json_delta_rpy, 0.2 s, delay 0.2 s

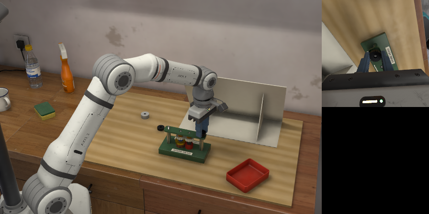R 598 270 123, 0 0 -100, -77 -64 0, 27. Base. Camera 230 -961 1077, 15 82 -55, 98 -19 -2

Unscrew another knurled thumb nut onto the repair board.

{"arm": {"position": {"x": 0.1, "y": 0.0, "z": 0.0}, "rotation": {"roll": 0.4, "pitch": 0.4, "yaw": 21.8}, "grip": 0.16}}
